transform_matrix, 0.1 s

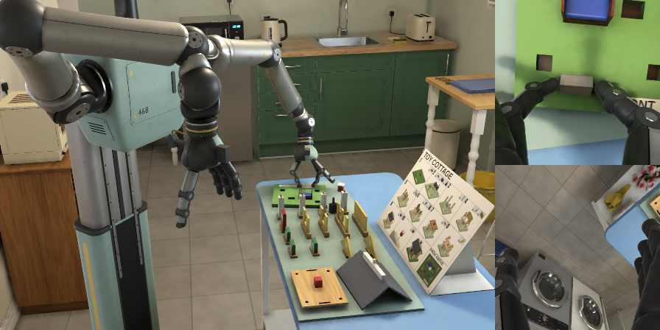R 496 -254 1242, 0 0 -100, 0 100 0, 126, tips 0 -75 145, 23 74 147, 0 74 147, -23 74 147. L 201 687 845, 24 -36 -90, -87 -50 -3, 38, tips 0 28 145, 23 -99 133, 0 -27 147, -23 -103 129. Base. Camera 1114 -978 1722, -54 75 -39, 82 57 -3
right matrix: -1.000 0.000 -0.001 0.496 0.000 1.000 0.000 -0.254 0.001 0.000 -1.000 1.242; gripper: 0.126; thumb: 0.000 -0.075 0.145; index: 0.023 0.074 0.147; middle: 0.000 0.074 0.147; ring: -0.023 0.074 0.147
left matrix: 0.442 -0.866 0.236 0.201 -0.790 -0.500 -0.356 0.687 0.426 -0.029 -0.904 0.845; gripper: 0.038; thumb: 0.000 0.028 0.145; index: 0.023 -0.099 0.133; middle: 0.000 -0.027 0.147; ring: -0.023 -0.103 0.129
base: 0.000 0.000 0.000

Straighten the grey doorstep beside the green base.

right matrix: -1.000 0.000 -0.001 0.496 0.000 1.000 0.000 -0.253 0.001 0.000 -1.000 1.242
left matrix: 0.436 -0.866 0.246 0.204 -0.793 -0.499 -0.349 0.688 0.425 -0.043 -0.904 0.842; gripper: 0.022; thumb: 0.000 0.022 0.145; index: 0.023 -0.103 0.129; middle: 0.000 -0.026 0.147; ring: -0.023 -0.103 0.130
